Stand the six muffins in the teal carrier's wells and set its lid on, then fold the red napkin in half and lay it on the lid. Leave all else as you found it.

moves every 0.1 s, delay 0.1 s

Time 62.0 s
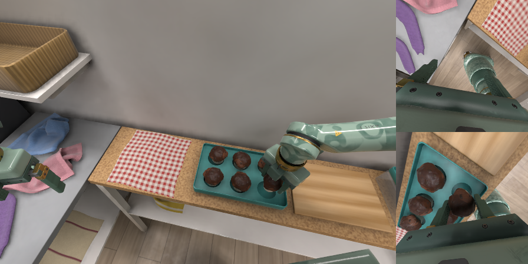C551 R559639311500600500556500417056e619550291 L408603287499600500599501517110e376504239 E492550

R500499500500500500508
hold
hold
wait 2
R501510500
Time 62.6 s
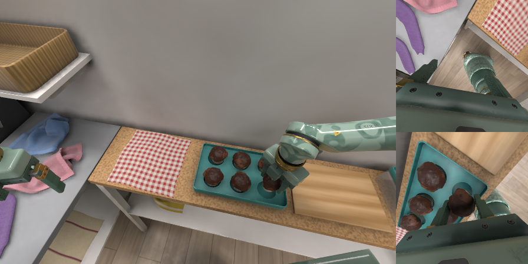C551 R559639311500600500556500417056e619549291 L408603287499600500599501517110e376504239 E492550

R501521500
R500524500
R500521500500500500524
R500512500
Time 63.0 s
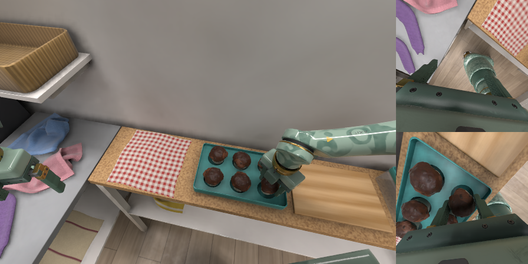C551 R559648311500600500556500417067e617554292 L408603287499600500599501517110e376504239 E492550

hold
hold
hold
hold
R501487500
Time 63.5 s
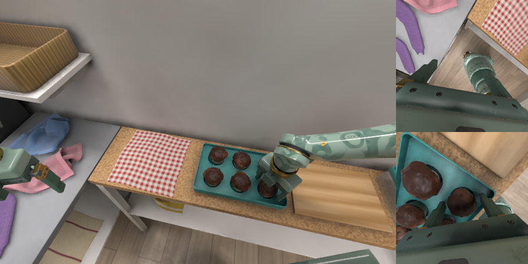C551 R559649311500600500556500417080e617555292 L408603287499600500599501517110e376504239 E492550

R503474499
R510464496
R520460493500502500460
R532468490500506500460
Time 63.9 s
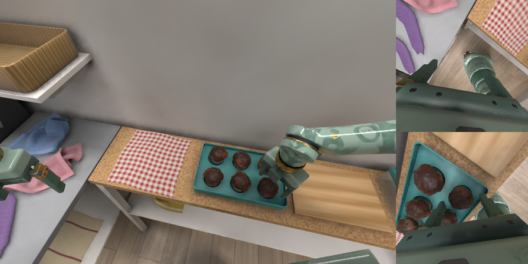C551 R562637311500600500555500417080e624547286 L408603287499600500599500517110e376504239 E492550

R542481487500509500460
R548491485499509500486
R549497485499509500500
R549500485500509500500
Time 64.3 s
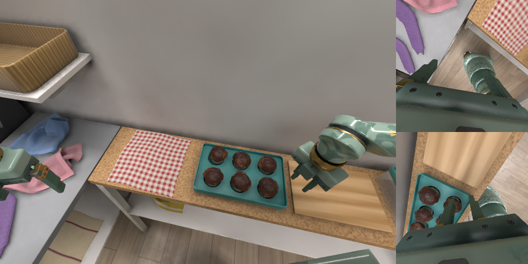C551 R581629306500600500545500411032e636543265 L408603287500600500599500517110e376504239 E492550

R549500485500508499500
R549500485500508499500
R549500485500509500500e505497458
R549500486500509500500e503499460
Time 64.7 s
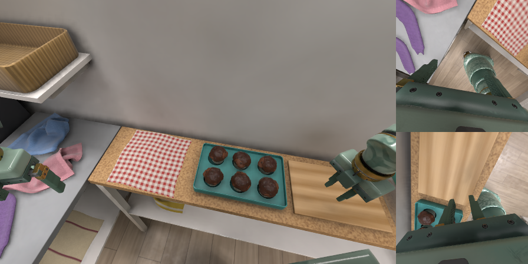C551 R606629299499600500531501405032e640541244 L408603287500600500599500517110e376504239 E492550

R549500485500508499500e500499464
R549500485500508499500e498499470
R549500485500508500500e497499475
R549500486500508500500e497499478
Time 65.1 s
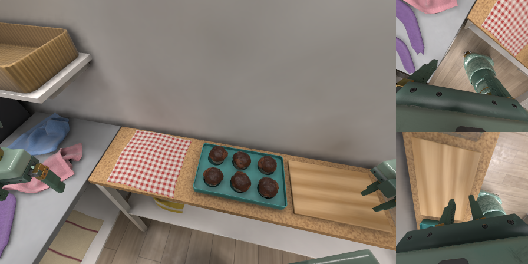C551 R625629293500600500520501402032e640540230 L408603287499600500599501517110e376504239 E492550

R549499486500509499500
R549499485500509499500
R549500485499508500500
R549500486500508500500e499504494
